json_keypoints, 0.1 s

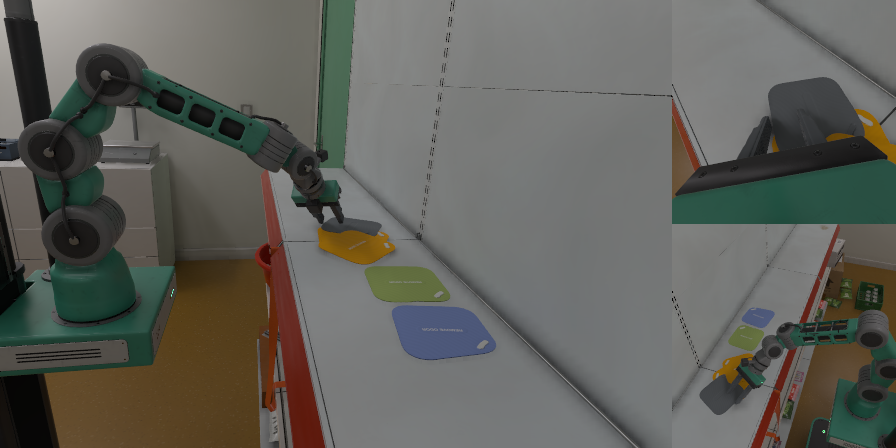R 581 199 1077, 44 56 -70, 87 -47 17, 45. Camera 368 -813 1417, 21 92 -33, 98 -20 6
{"arm": {"points": [527.5, 132.8, 1161.3, 552.6, 214.6, 1071.2, 608.5, 184.2, 1082.3]}}

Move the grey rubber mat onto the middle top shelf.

{"arm": {"points": [531.3, 130.5, 1168.8, 564.9, 207.6, 1080.4, 603.9, 186.4, 1088.2]}}
